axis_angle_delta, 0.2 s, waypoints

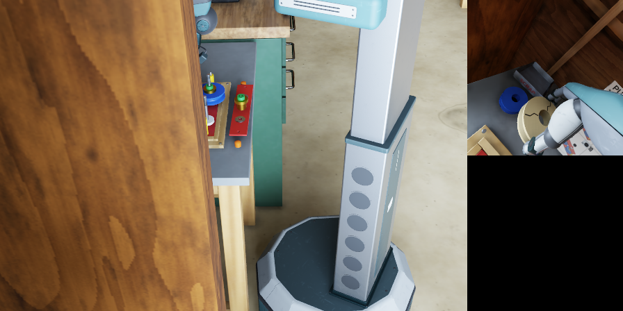R 429 249 994, 0 0 -100, 85 53 0, 81, tips 15 -1 125, 24 97 126, 6 92 126. Base. Camera -408 1299 1847, 40 -66 -63, -87 -48 -6

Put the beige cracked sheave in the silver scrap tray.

position: 3.8 4.2 -0.2; rotation: -0.01 0.00 1.00 2.0; gripper: 6.6; thumb: 0.0 2.0 0.1; index: -0.1 -0.8 0.1; middle: 0.0 -1.3 -0.1
base: 0.0 0.0 0.0
